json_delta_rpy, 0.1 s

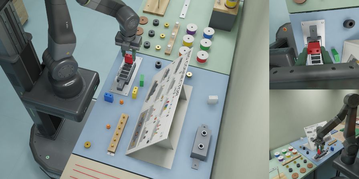R 303 188 99, 0 -1 -100, 100 -1 0, 36. Base. Camera 604 -683 1188, -17 53 -83, 95 30 0

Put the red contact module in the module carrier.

{"arm": {"position": {"x": 0.5, "y": 0.3, "z": -2.1}, "grip": 0.24}}
